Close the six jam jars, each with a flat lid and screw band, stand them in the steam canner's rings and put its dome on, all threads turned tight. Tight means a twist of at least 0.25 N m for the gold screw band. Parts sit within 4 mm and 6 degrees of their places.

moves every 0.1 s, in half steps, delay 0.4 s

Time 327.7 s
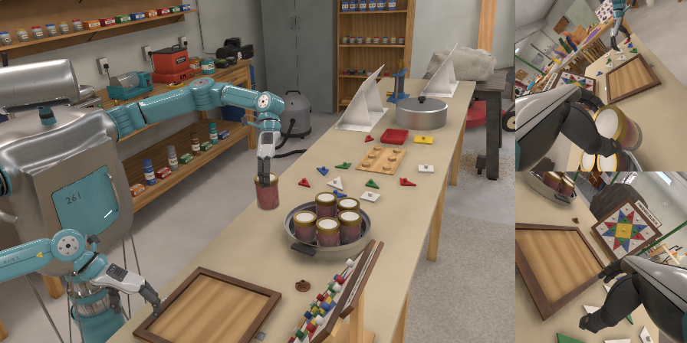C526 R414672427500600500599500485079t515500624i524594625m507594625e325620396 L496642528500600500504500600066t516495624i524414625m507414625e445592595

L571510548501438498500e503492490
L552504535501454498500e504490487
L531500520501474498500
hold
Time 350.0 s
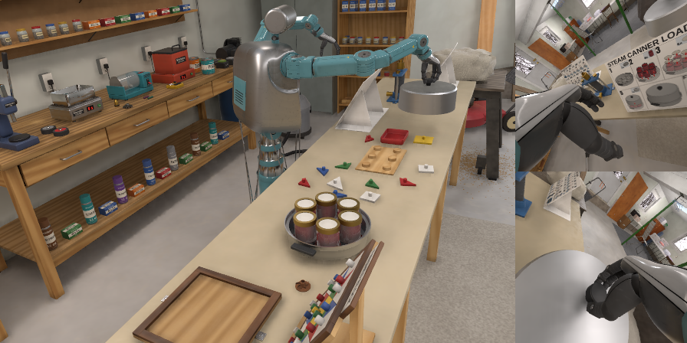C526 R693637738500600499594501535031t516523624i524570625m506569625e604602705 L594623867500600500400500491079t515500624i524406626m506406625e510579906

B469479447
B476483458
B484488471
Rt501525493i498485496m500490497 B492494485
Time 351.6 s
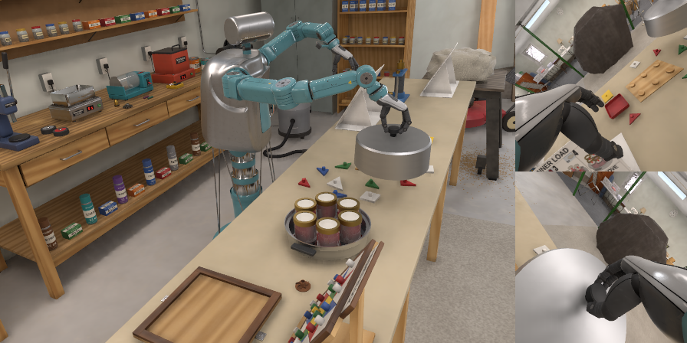C526 R602637586499600500597501477031t515523624i524570625m506569625e510602608 L592623747500600500412500548079t515500624i524406626m506406625e544579828

B489476463
B494485477
hold
hold
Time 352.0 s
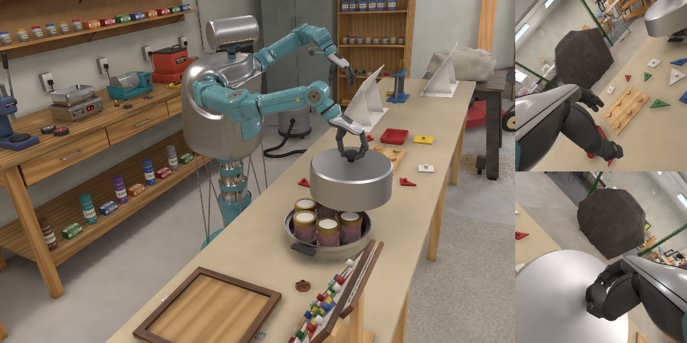C526 R556637544500600500591500458031t515523624i524570625m506569625e471602583 L579623704500600500423500564079t515500624i524406626m506406625e548579792

hold
hold
hold
hold
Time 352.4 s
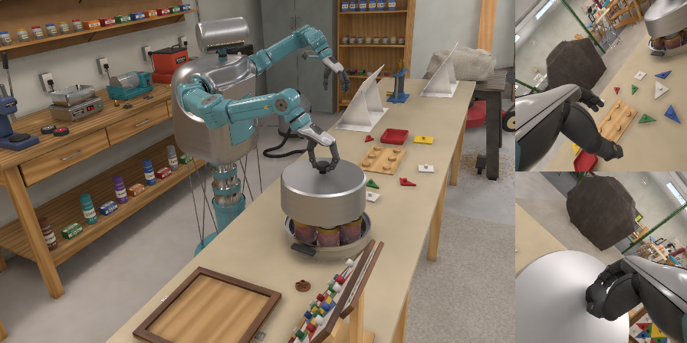C526 R537637530500600500587500451031t515523624i524570625m506569625e455602576 L572622688500600500429500570079t515500624i524406626m506406625e548579779

hold
hold
hold
R494496498500502500500 L492508479500504500500
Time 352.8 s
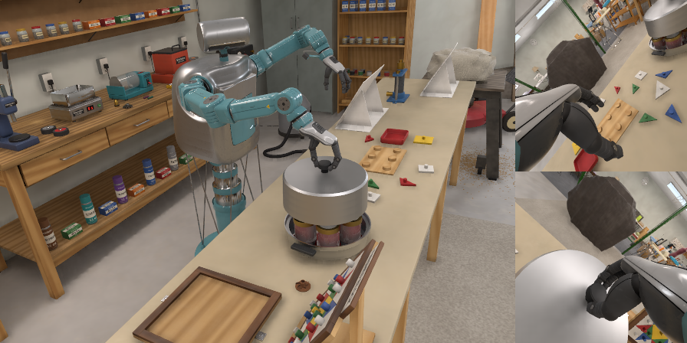C526 R538637531499600500587501451031t515523624i524570625m506569625e456602577 L572623689500600500429500570079t515500624i524406626m506406625e548579779

R490496499501504498500 L483518455500508500500
L474528431500510500500
L469532414500512500500
Rt503525492 L465536405500514500500e517492413
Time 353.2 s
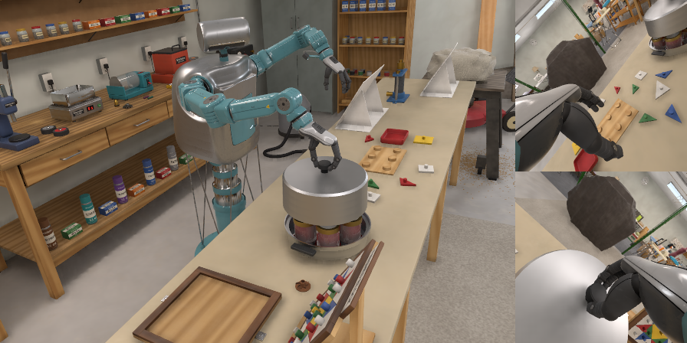C526 R538637531499600500587501451031t515523624i524570625m506569625e455602577 L572623688500600500429500570079t515500624i524406626m506406625e549579778

L464538402498516499500
L462538402498516499500
L462540402498516499500
L462538402500516500500e499512403
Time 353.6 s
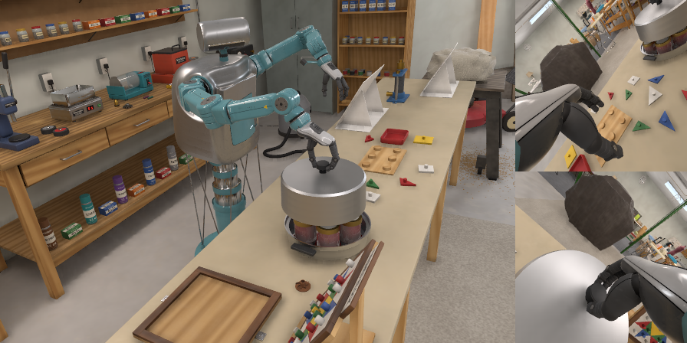C526 R536637531500600500587500450031t515523624i524570625m506569625e453603576 L568628675500600500434500575079t515500624i524406626m506406625e552579767

L464538402500514500500e494518401
L462538402498514499500e488520406
L464540402498516499500
L465538400498516499500
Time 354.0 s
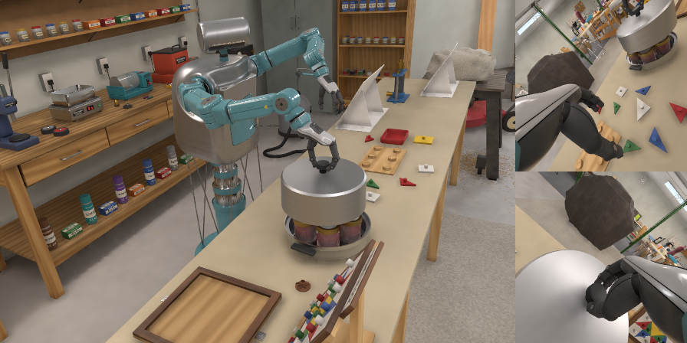C526 R537637531500600500587500450031t515523624i524570625m506569625e454603576 L560636655500600500443500582079t515500624i524406626m506406625e554580748

L464538402498516499500
L465536405498514499500
Ri497484495 L469534414498514499500
L476526431499512497500
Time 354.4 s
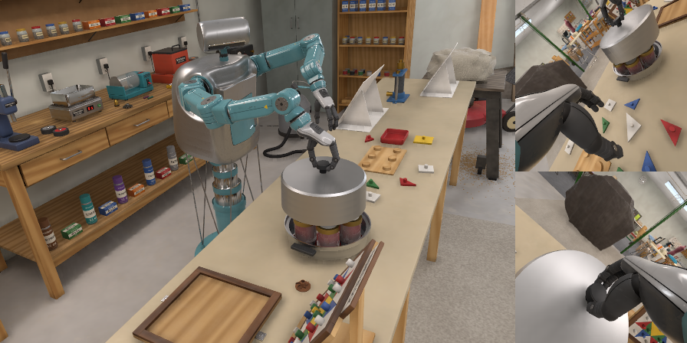C526 R537637531500600500587500450031t515523624i524570625m506569625e454603576 L552644634500600501452499588079t515500624i524406626m506406625e552584727

L484518453499508497500
L493508477e488522479
L498502493
hold
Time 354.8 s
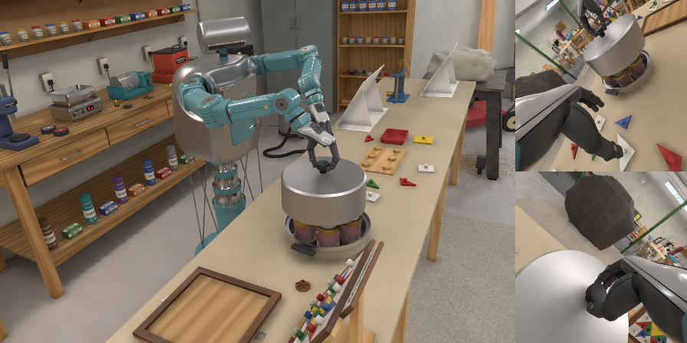C526 R537637531500600500587500450031t515523624i524570625m506569625e454603576 L545652614499600501461499592079t515500624i524406626m506406625e545593709

hold
hold
R507512504
R515528507
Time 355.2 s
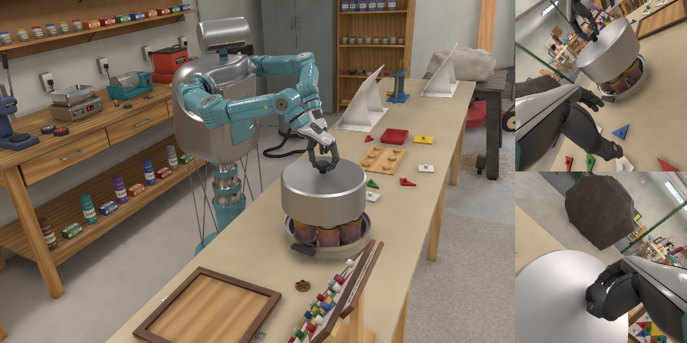C526 R537637531500600500587500450031t515523624i524570625m506569625e454603576 L542654608500600501465499594079t515500624i524406626m506406625e541598703

R517540507
R511542506
R505546504
R503544503
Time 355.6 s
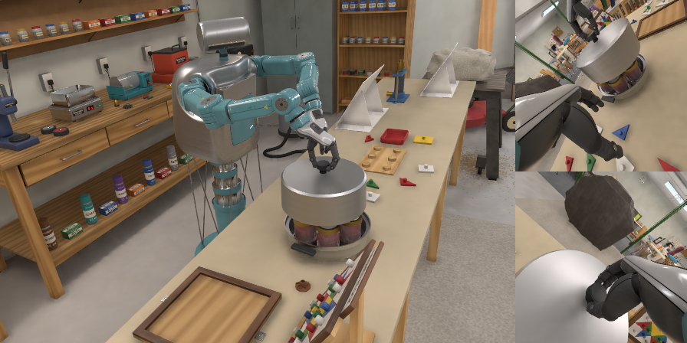C526 R537638531500600500587500450031t515523624i524570625m506569625e454603576 L542654608500600500465500594079t515500624i524406626m506406625e542598703

R501540503
R500532500
R498518499
hold
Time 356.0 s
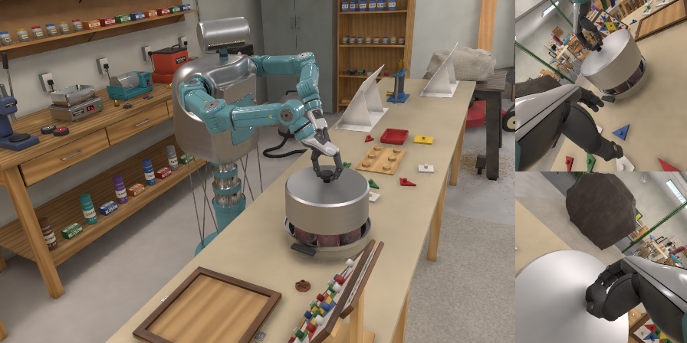C526 R540647532500600500587500450031t515523624i524570625m506569625e455608577 L542654608500600500465500594079t515500624i524406626m506406625e542598703

hold
hold
hold
hold
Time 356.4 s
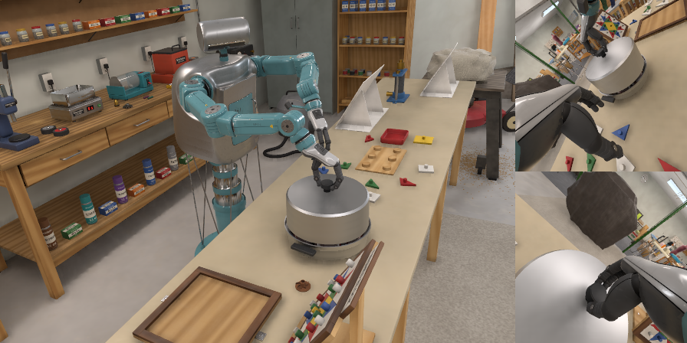C526 R540655532500600500587500450031t515523624i524570625m506569625e455611577 L542654608500600500465500594079t515500624i524406626m506406625e542598703

hold
R502494501
hold
R499496502
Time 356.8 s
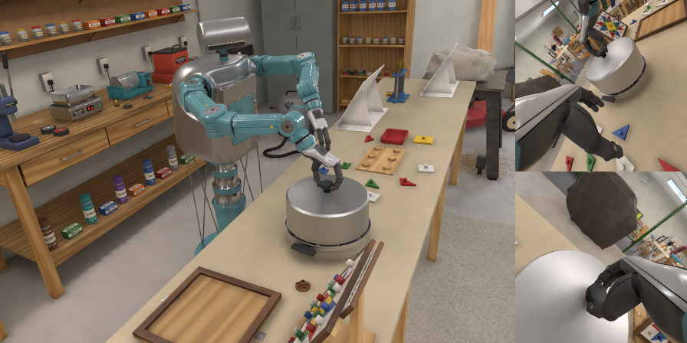C526 R540655532500600500587500450031t515523624i524570625m506569625e455611577 L543654608500600500465500594079t515500624i524406626m506406625e542598703

hold
hold
R500498500
R500502500
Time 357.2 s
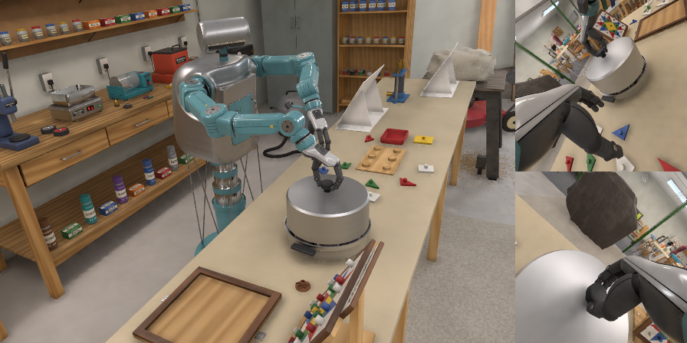C526 R540654532500600500587500450031t515523624i524570625m506569625e455611577 L543654608500600500465500594079t515500624i524406626m506406625e542598703

R500506500
R500508500
R499508502
R499508502497500501500
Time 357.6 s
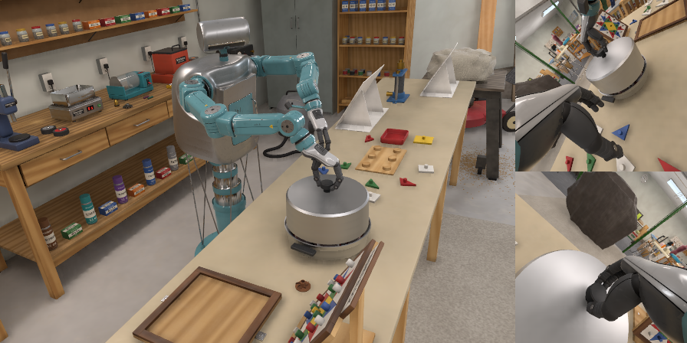C526 R540655532500600500587500450031t515523624i524570625m506569625e455611577 L542654608500600500465500594079t515500624i524406626m506406625e542598703

R500508500
R500506500
R499504502
R499504502
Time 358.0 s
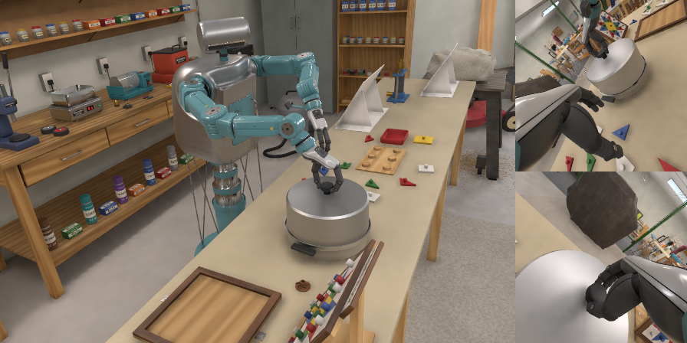C526 R540657532500600500587500450031t515523624i524570625m506569625e455612577 L542654608500600500465500594079t515500624i524406626m506406625e542598703

hold
R500500500
hold
hold
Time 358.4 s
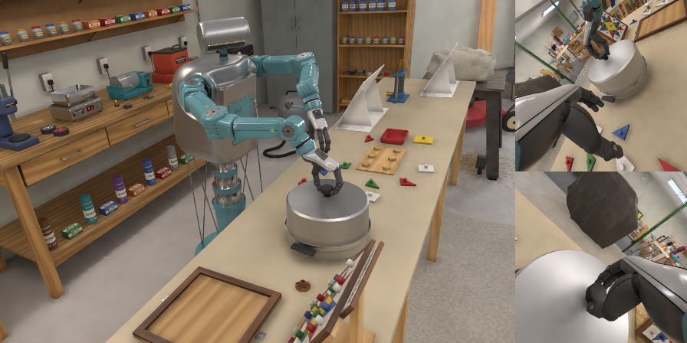C526 R540659532500600499587500450031t515523624i524570625m506569625e455613577 L543654608500600500465500594079t515500624i524406626m506406625e542598703

R500502500t501513497i499492498m500495498
R500500500t500501500i500500501m500499500
Rt500499500i500501500m500501500
Rt500499500i500502500m500502500
Rt500499500i500502500m500502500
R498496499t500498500i500503500m500503500
R498478499t500492500i500508500m500510500
R497458501t500488500i500513500m500514500
R489444509t500488500i500512500m500513500
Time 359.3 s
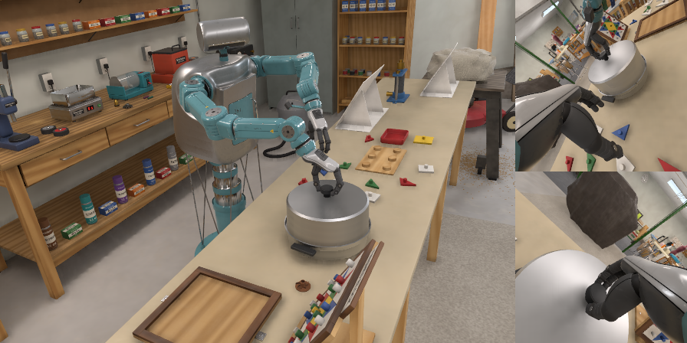C526 R540659532500600499587500450035t515520624i524571625m506570625e455613577 L542654608500600500465500594079t515500624i524406626m506406625e542598703

R475440519t500493500m500508500
R456442534e435476475
R439446548e418480474
R428448555e412482478
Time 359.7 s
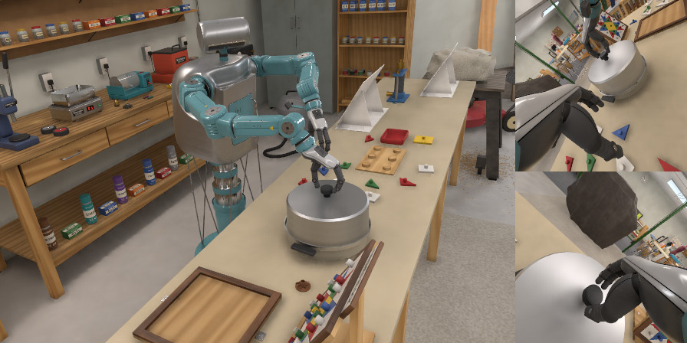C526 R540655532500600499587500450050t515514624i524579626m506579625e454612577 L542654608500600500465500594079t515500624i524406626m506406625e542598703

R427446557e416482486
R430450555
R435454551
R450464539
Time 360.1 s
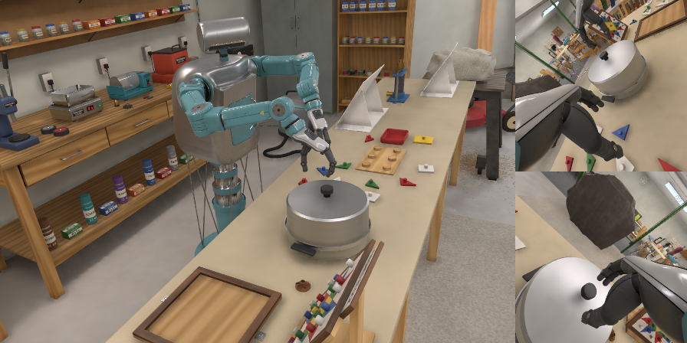C526 R531643539500600499587499450064t515507624i524586626m506587625e442607572 L542654608500600500465500594079t515500624i524406626m506406625e542598703

R466476527
R483488513
hold
hold
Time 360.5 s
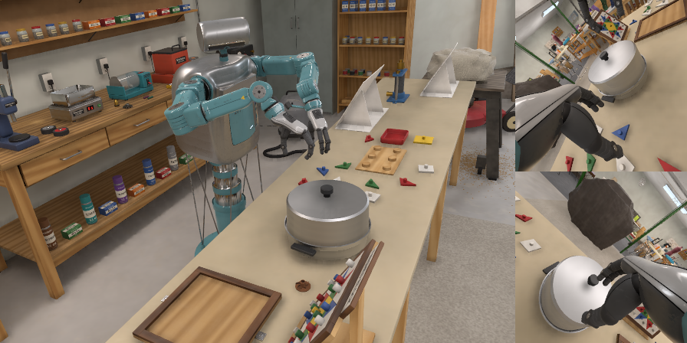C526 R517632550500600498586499450065t515507624i524586626m506587625e426604570 L542654608500600500465500594079t515500624i524406626m506406625e542598703

R500500500
hold
hold
hold
